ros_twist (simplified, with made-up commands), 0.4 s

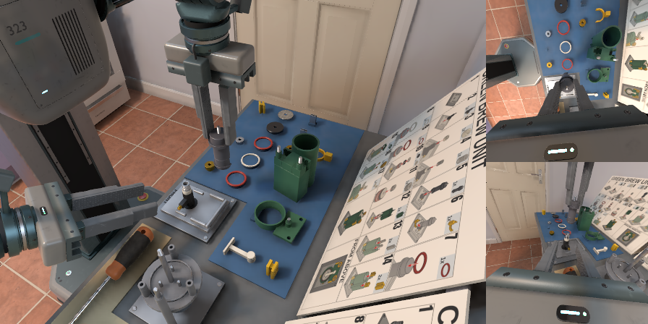R 452 -154 86, 39 85 -34, 91 -42 0, 46. L 527 -9 157, 1 1 -100, 100 4 1, 34. Camera 808 -386 538, -38 61 -70, 87 49 -4

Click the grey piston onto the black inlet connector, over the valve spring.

right_twist: {linear: {x: 0.000, y: -0.001, z: 0.000}, angular: {x: 0.00, y: 0.00, z: 0.00}}
right_gripper: {position: 0.046}
left_twist: {linear: {x: -0.074, y: -0.124, z: 0.006}, angular: {x: 0.02, y: 0.00, z: -0.47}}
left_gripper: {position: 0.024}
